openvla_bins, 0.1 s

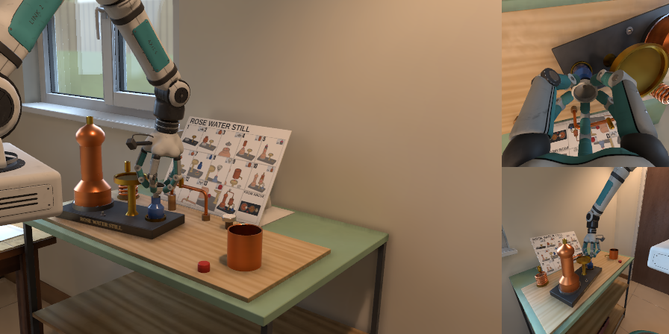R -247 46 1325, -20 93 30, 16 -27 95, 37, tips 0 -28 146, 25 -8 146, 15 21 147, -16 21 147, -26 -8 146. Base. Camera 492, 3 -97 -23

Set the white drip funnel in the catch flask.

128 130 128 128 128 128 36 128 128 128 128 128 128 128 128 128 128 128 128 128 128 128 128 128 128
